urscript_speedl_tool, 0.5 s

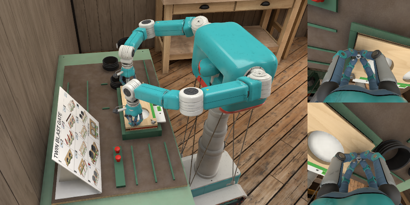R -123 1034 1311, 0 100 0, -3 0 100, 14, tips 0 -14 123, 14 0 123, 0 13 124, -14 0 123. L -75 1034 1012, 1 100 0, -93 1 36, 14, tips 0 13 123, 13 0 123, 0 -14 124, -14 0 123. Base. Camera 1135, 1 67 75, 100 -2 0

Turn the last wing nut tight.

speedl(in_tool([0.000, 0.000, 0.000, 0.00, 0.00, 2.08]), a=5) # right
rq_move(228) # right
set_thumb([0.000, 0.000, 0.000]) # right
set_index([0.000, 0.000, 0.000]) # right
set_middle([0.000, 0.000, 0.000]) # right
set_ring([0.000, 0.000, 0.000]) # right
speedl(in_tool([0.001, -0.001, -0.001, 0.00, 0.01, 2.08]), a=5) # left
rq_move(229) # left
set_thumb([0.000, 0.000, 0.000]) # left
set_index([0.000, 0.000, 0.000]) # left
set_middle([0.000, 0.000, 0.000]) # left
set_ring([0.000, 0.000, 0.000]) # left
set_base([0.000, 0.000, 0.000])
